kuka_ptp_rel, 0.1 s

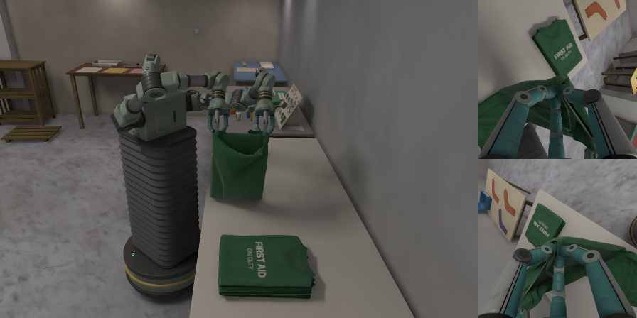R joints 130 6 -109 81 142 -127 -21, 558 -91 432, 40 -47 -79, -51 60 -61, 2, tips 0 -9 146, 5 7 145, -6 7 145. L joints 100 8 -49 43 110 -108 -162, 713 40 433, 39 -47 -79, 51 -61 61, 2, tips 0 9 146, 5 -8 145, -6 -7 145. Torso joints 371. Base. Camera 1497 -1073 983, -57 69 -44, 76 65 2

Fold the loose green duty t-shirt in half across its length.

R: PTP_REL {A1 -0.79, A2 0.39, A3 0.03, A4 1.08, A5 -1.03, A6 0.89, A7 0.54}
R: GRIP(0.0)
L: PTP_REL {A1 -1.03, A2 0.33, A3 -0.17, A4 1.22, A5 -0.41, A6 0.35, A7 0.32}
L: GRIP(0.0)
